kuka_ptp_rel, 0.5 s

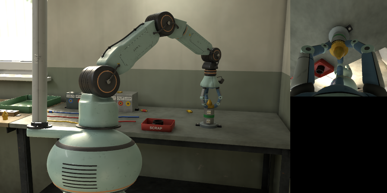R joints 43 44 70 6 61 118, 443 -423 112, 0 0 -100, -96 -28 0, 41, tips 0 -28 145, 28 10 146, -21 19 146. Torso joints 285. Base. Camera -1098 -354 422, 97 16 -17, 17 -99 0

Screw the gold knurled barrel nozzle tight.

PTP_REL {A1 -0.12, A2 -0.04, A3 0.25, A4 -0.10, A5 -0.41, A6 4.10}
GRIP(26.3)
SET_index({index_x -2.9, index_y 4.5, index_z -0.3})
SET_middle({middle_x -2.8, middle_y -6.5, middle_z -0.5})
